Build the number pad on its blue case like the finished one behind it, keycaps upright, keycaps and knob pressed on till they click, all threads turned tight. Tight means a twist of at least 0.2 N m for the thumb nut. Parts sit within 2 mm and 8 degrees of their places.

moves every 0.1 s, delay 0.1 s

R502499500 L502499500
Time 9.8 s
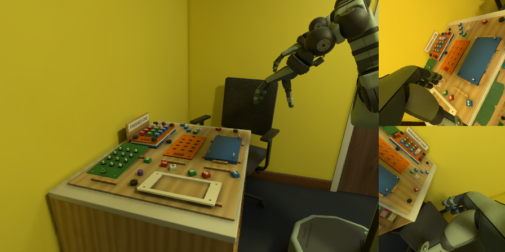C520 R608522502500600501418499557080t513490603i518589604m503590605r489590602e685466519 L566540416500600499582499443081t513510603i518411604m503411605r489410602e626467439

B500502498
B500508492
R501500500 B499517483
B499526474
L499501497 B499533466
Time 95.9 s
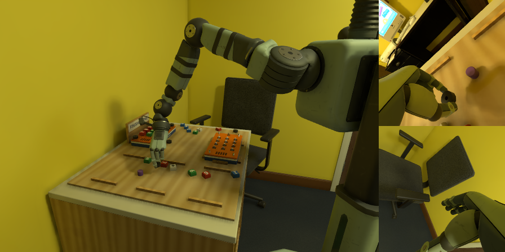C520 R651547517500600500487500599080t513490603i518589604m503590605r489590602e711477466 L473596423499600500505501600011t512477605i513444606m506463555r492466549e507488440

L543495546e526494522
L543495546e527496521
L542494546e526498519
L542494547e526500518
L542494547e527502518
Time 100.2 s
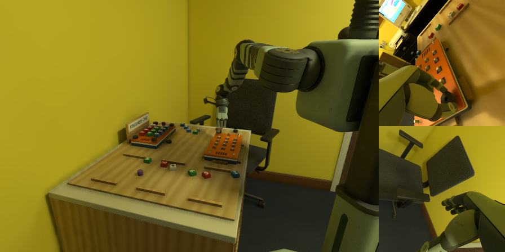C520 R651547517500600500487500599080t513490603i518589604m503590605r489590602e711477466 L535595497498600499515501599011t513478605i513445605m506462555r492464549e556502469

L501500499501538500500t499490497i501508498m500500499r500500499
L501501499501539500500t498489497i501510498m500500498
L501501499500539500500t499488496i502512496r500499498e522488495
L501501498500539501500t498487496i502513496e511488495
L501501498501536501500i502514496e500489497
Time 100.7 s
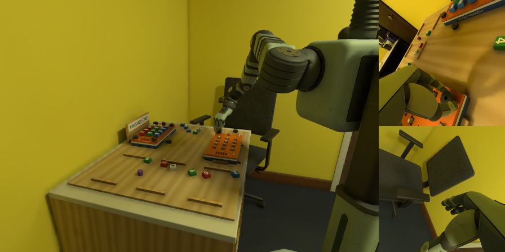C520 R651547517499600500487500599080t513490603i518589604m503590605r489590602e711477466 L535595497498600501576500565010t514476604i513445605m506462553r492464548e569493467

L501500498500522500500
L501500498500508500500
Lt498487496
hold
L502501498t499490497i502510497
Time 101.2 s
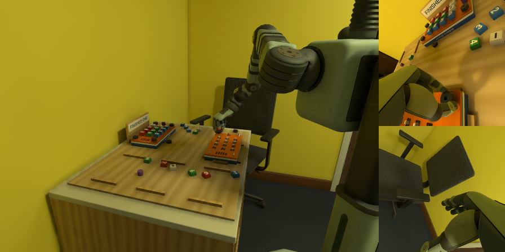C520 R651547518500600500487500599080t513490603i518589604m503590605r489590602e711477466 L535595497498600502594501535010t514476604i512445605m506463553r492464547e570490466

L510500500t500497499i501504499e499504501
L517500503t500501500i500501500e499506502
L511500510i500502500e496510504
L499500515499500498500t500504501i500507499e491512505
L488500509i501509499e483509504
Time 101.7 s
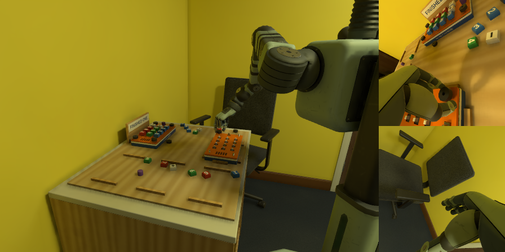C520 R651547517500600500487500599080t513490603i518589604m503590605r489590602e711477466 L538594499497600502594502535015t513475604i512434606m506463553r492464547e569491466

L481500497t500504500i501505499e478502502
L482500483500499499500m500501503r500501502
L488500474i500499500m500501506r500502505
L499500474499500499500t499501500i500499500m500501506r500502505
L509500476498500499500m500500504r500501504
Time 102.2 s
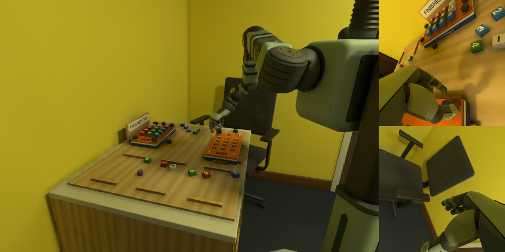C520 R651547518499600500487500599080t513490603i518589604m503590605r489590602e711477466 L532595496500600502594500535019t519484605i513441605m506464556r492465549e559490467

L516500485t489492500
L518500499t491490499
L516500515t498497500m500500502r500500502
L511500524t501500500
L500500524
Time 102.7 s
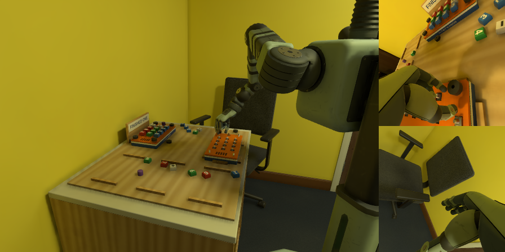C520 R651547517499600500487500599080t513490603i518589604m503590605r489590602e711477466 L539595494500600500594500535015t511480604i513441605m506464560r492466553e563490466

L490499522t501501500
L484500513i502512499
L481501497i502512499
L482499482i500503500m500500501r500500501
L488498474i500499500
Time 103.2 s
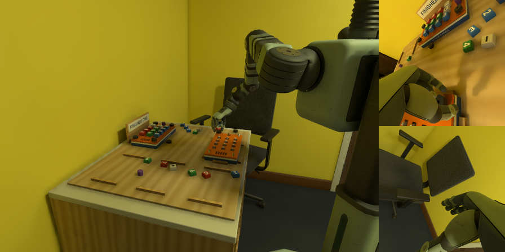C520 R651547518499600500487500599080t513490603i518589604m503590605r489590602e711477466 L534595501500600499594500535015t512481605i513442605m506464561r492466554e562493468

L499499473
L508500476
L514500486t491490499
L519500501t495491498
L517500515t499498499
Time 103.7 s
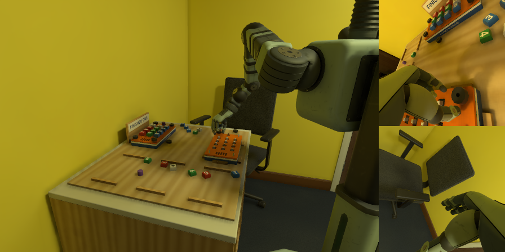C520 R651547517499600500487500599080t513490603i518589604m503590605r489590602e711477466 L535595491500600500594500535018t513482605i513441605m506464562r492466555e560488466

L511500523t501501500
L499500524
L489499523
L484500513i503512499
L481501497i502512499
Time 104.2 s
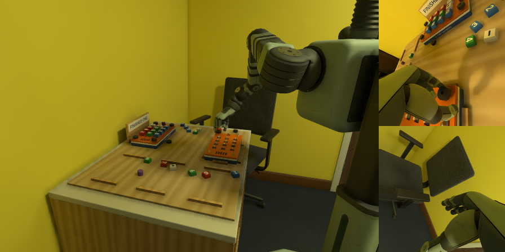C520 R651547517499600500487500599080t513490603i518589604m503590605r489590602e711477466 L538595500500600500593500536020t512481604i511433606m506464562r492466555e564494467

L482499483i500503500
L488498474i499499500
L499499473
L508500476
L514500486t492490499
